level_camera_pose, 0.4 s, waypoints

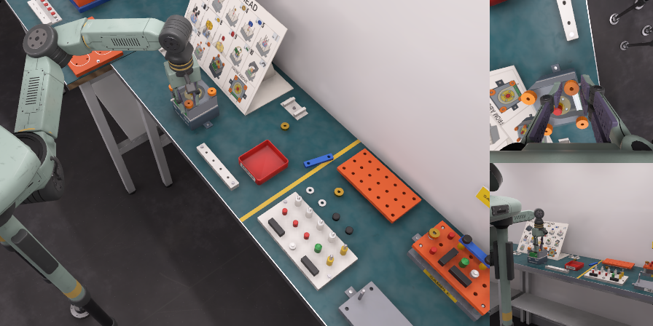R -187 1025 899, 0 100 0, -93 0 -36, 32. Base. Camera 1144, -2 83 56, 100 3 0
R453756475500600500407500464032 B500500500

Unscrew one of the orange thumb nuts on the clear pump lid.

R453756475500600500413500549032
